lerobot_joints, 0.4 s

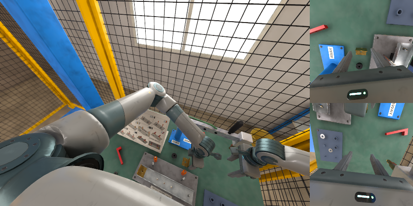R joints 78 61 -112 131 64 -70 -14, 407 -305 1012, 0 1 -100, 100 -1 0, 72. L joints 73 -3 -117 102 66 -69 35, 382 -112 927, 0 0 -100, -98 -20 0, 76. Torso joints 939. Base. Camera 129 28 1668, 63 27 -73, 39 -92 0
{"right_j1.pos": 78.4, "right_j2.pos": 60.9, "right_j3.pos": -111.9, "right_j4.pos": 130.9, "right_j5.pos": 63.5, "right_j6.pos": -70.1, "right_j7.pos": -13.7, "right_grip.pos": 56, "left_j1.pos": 73.1, "left_j2.pos": -3.3, "left_j3.pos": -117.5, "left_j4.pos": 101.6, "left_j5.pos": 66.2, "left_j6.pos": -68.9, "left_j7.pos": 35.5, "left_grip.pos": 59, "t1.pos": 939.0, "forward.pos": 0.0, "left.pos": 0.0, "turn_left.pos": 0.0}

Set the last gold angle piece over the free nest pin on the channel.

{"right_j1.pos": 78.4, "right_j2.pos": 60.9, "right_j3.pos": -111.9, "right_j4.pos": 130.8, "right_j5.pos": 63.4, "right_j6.pos": -70.1, "right_j7.pos": -13.7, "right_grip.pos": 56, "left_j1.pos": 74.5, "left_j2.pos": -4.3, "left_j3.pos": -119.6, "left_j4.pos": 101.3, "left_j5.pos": 67.2, "left_j6.pos": -66.6, "left_j7.pos": 24.2, "left_grip.pos": 59, "t1.pos": 939.7, "forward.pos": 0.1, "left.pos": 0.0, "turn_left.pos": 0.0}
